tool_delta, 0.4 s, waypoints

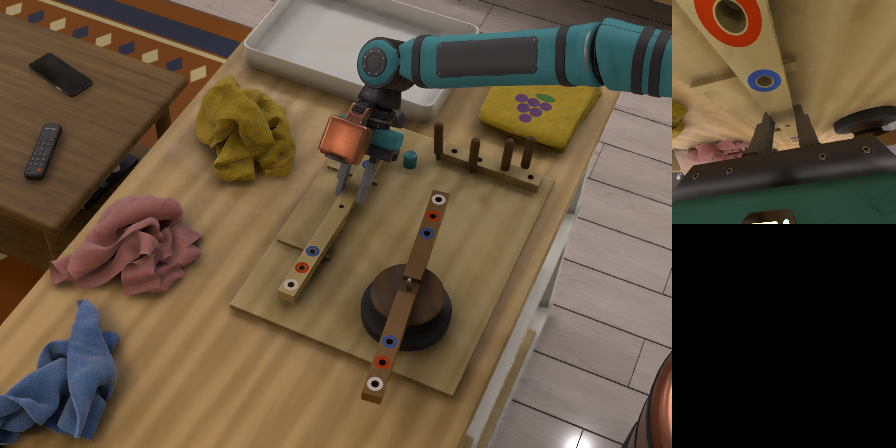R 46 1310 1206, -27 79 -55, 90 0 -43, 28. Camera 1348, 1 76 65, 100 -2 0

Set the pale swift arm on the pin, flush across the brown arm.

R451520464510500513472
